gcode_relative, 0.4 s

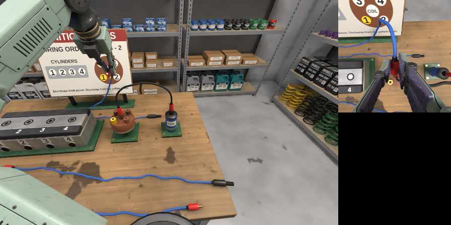R 762 157 313, 45 -3 -89, -6 -100 0, 15. Base. Head -6 42. Camera 239 -9 541, 74 -8 -66, -11 -99 0

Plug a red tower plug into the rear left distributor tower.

G91 G1 X-37.4 Y20.2 Z-30.6 A-1.2 B-16.6 C-12.4 S0.3
